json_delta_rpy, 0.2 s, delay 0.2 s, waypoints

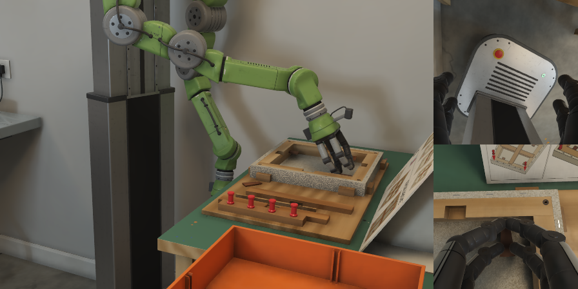R 576 142 876, 51 16 -85, 29 -96 0, 0, tips 18 -6 146, 18 7 146, -18 12 147, -18 -10 147. L 138 154 570, 6 -17 -98, 43 -89 18, 126, tips 18 74 147, 18 -74 147, -18 -74 147, -18 74 147. Base. Camera 1198 -1064 1308, -64 72 -28, 74 67 2

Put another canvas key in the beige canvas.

{"right": {"position": {"x": 6.7, "y": 3.5, "z": 0.3}, "rotation": {"roll": 0.0, "pitch": 0.0, "yaw": 0.4}, "thumb": {"thumb_x": 0.0, "thumb_y": 2.3, "thumb_z": -0.9}, "index": {"index_x": 0.0, "index_y": -3.5, "index_z": -1.6}, "middle": {"middle_x": 0.0, "middle_y": -6.4, "middle_z": -2.4}, "ring": {"ring_x": 0.0, "ring_y": 6.9, "ring_z": -2.9}}, "left": {"position": {"x": 0.3, "y": -0.5, "z": 0.1}, "rotation": {"roll": 0.0, "pitch": -0.1, "yaw": 0.0}, "ring": {"ring_x": 0.0, "ring_y": 0.1, "ring_z": 0.0}}, "base": {"forward": 0.1, "left": 0.2, "turn_left": -0.1}}
